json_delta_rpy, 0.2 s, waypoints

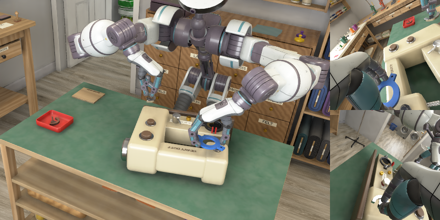R 725 16 189, 0 0 -100, -2 100 0, 0, tips 21 47 153, 25 68 155, 9 56 78. L 874 312 167, 0 -1 -100, -51 86 -1, 65, tips 21 -12 153, 34 -97 155, 9 -97 155. Base. Camera 1873 537 874, -80 -31 -52, -41 91 8

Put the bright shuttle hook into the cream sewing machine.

{"right": {"position": {"x": 1.1, "y": 58.0, "z": 0.0}, "rotation": {"roll": 0.0, "pitch": -0.5, "yaw": 0.5}, "thumb": {"thumb_x": 1.3, "thumb_y": 8.2, "thumb_z": -2.5}, "index": {"index_x": 1.2, "index_y": -9.2, "index_z": -3.1}, "middle": {"middle_x": 0.0, "middle_y": 0.0, "middle_z": -0.1}}, "left": {"position": {"x": -0.7, "y": -0.2, "z": 0.8}, "grip": 0.42, "thumb": {"thumb_x": -0.2, "thumb_y": -12.0, "thumb_z": -0.1}, "index": {"index_x": -0.7, "index_y": 5.7, "index_z": -0.5}, "middle": {"middle_x": 0.1, "middle_y": 5.8, "middle_z": -1.0}}, "base": {"forward": -0.1, "left": -0.1, "turn_left": 0.0}}
